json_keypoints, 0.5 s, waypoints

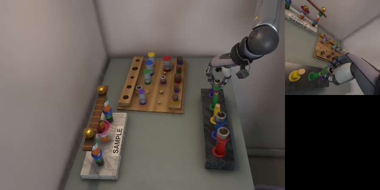R 406 -133 160, 0 0 -100, 85 -52 0, 16, tips 12 25 104, 20 54 105, 5 54 105, -9 36 47. Base. Camera 475 486 687, 21 -70 -68, -98 -19 -10
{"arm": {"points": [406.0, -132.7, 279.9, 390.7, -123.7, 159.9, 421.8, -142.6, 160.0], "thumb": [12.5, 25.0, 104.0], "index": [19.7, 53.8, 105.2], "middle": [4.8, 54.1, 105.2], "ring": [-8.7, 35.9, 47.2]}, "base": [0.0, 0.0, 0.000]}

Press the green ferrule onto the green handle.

{"arm": {"points": [401.1, -125.5, 269.3, 395.9, -125.0, 149.0, 414.2, -136.1, 150.1], "thumb": [12.7, 38.0, 100.1], "index": [18.7, 47.3, 103.2], "middle": [4.8, 47.1, 102.7], "ring": [-8.6, 35.9, 47.1]}, "base": [0.3, 0.0, 0.000]}
